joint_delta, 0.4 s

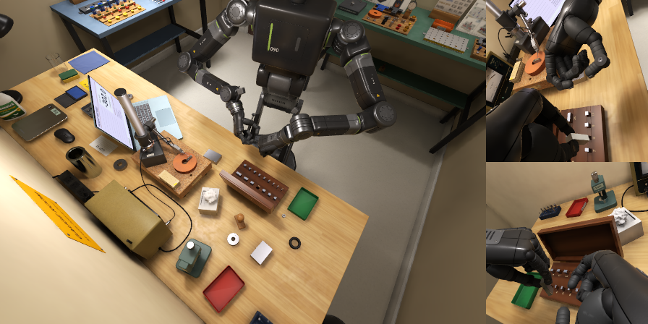R joints 26 42 -60 124 16 -40 114, 376 8 950, 2 90 -44, 97 -13 -21, 15, tips 17 26 107, 17 68 108, 7 44 74, -10 40 66, -21 40 59. L joints 60 39 -70 103 79 -63 -21, 421 70 938, -2 5 -100, -21 98 6, 0, tips 15 -37 124, 16 -56 126, 7 -45 63, -10 -43 56, -22 -42 51. Torso joints 369. Base. Camera 977 143 1712, -51 -16 -84, -36 93 4

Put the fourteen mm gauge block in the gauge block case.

R633588433521635464345501t500500500i500499500m500500500r500500499l500499501 L486471488463363517695500t502490497i502511496m500500500r500501500l501500500 B500500500
